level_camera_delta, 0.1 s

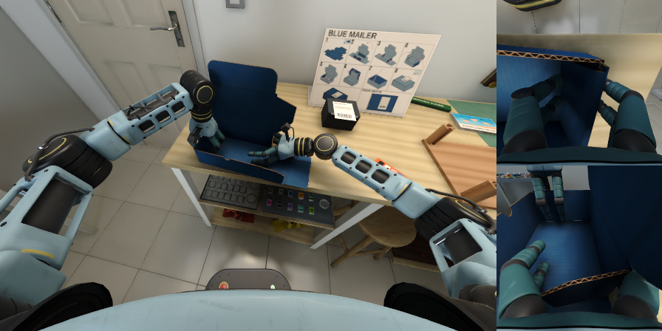R 37 437 418, -89 33 33, 34 -1 94, 95, tips 19 -56 131, 19 56 131, -19 57 131, -19 -56 131. L -149 436 414, -9 100 2, -97 -10 22, 39, tips 18 26 131, 19 -29 131, -19 -35 131, -19 25 131. Base. Head 0 53. Camera 1267, 0 80 60, 100 0 0

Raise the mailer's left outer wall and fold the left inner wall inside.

R500510502504500497499t500499500i500499500m500500500r500513502 L506505505503508510485t500495499i500512498m500511499r500491498 B500500500
